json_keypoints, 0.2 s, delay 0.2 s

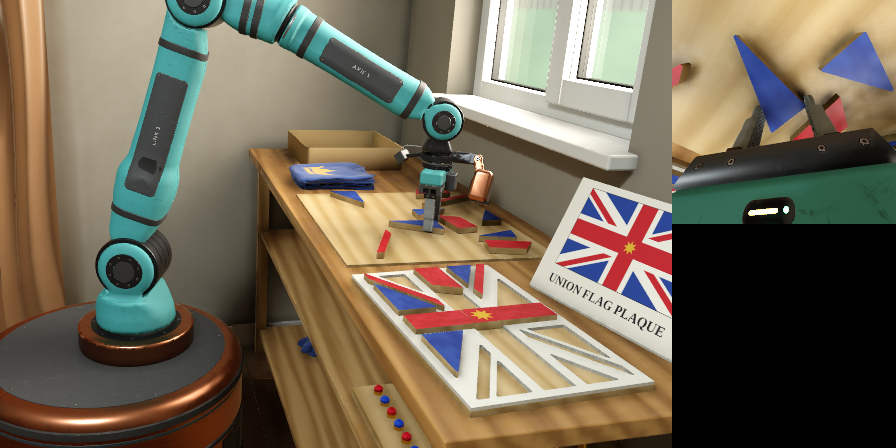R 566 -424 774, 0 0 -100, 84 55 0, 55. Camera -480 -1409 1202, 59 75 -30, 79 -61 5
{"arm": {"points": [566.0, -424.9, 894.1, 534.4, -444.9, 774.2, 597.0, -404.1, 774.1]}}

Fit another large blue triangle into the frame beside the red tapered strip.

{"arm": {"points": [564.4, -426.8, 912.7, 537.0, -444.3, 792.8, 591.8, -409.8, 792.7]}}
